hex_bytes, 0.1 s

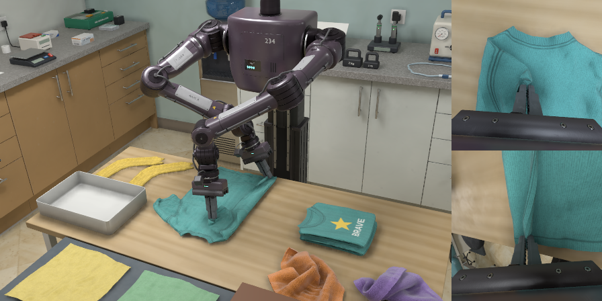R 107 963 1576, 42 88 -22, -78 48 40, 3. L -94 959 1334, 3 96 -28, -91 14 38, 3. Base. Camera 985, -2 47 88, 100 5 0

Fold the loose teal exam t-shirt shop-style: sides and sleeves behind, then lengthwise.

7FE8097F6800800800F7B7FF8177FB800800800F87800800800
